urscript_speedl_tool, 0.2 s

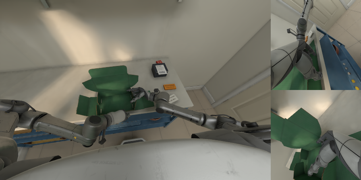R -41 587 350, -96 9 -27, -24 30 92, 72, tips 9 -10 133, 18 108 136, 7 47 80, -11 44 72. L -91 626 203, -5 92 38, -94 9 -33, 46, tips 12 -8 133, 16 -93 135, 7 -47 81, -11 -43 72. Base. Head -8 56. Camera 1478, 0 83 56, 100 0 0

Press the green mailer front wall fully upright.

speedl(in_tool([0.001, -0.001, 0.004, 0.00, 0.00, 0.00]), a=5) # right
rq_move(61) # right
set_thumb([0.000, 0.000, 0.000]) # right
set_index([-0.003, 0.007, -0.005]) # right
set_middle([0.000, 0.000, 0.000]) # right
set_ring([0.000, 0.000, 0.000]) # right
speedl(in_tool([-0.075, -0.011, -0.008, 0.00, 0.00, 0.00]), a=5) # left
rq_move(142) # left
set_thumb([0.000, 0.000, 0.000]) # left
set_index([0.000, 0.000, 0.000]) # left
set_middle([0.000, 0.000, 0.000]) # left
set_ring([0.000, 0.000, 0.000]) # left
set_base([0.000, 0.000, 0.00])
set_head([0.00, 0.00])
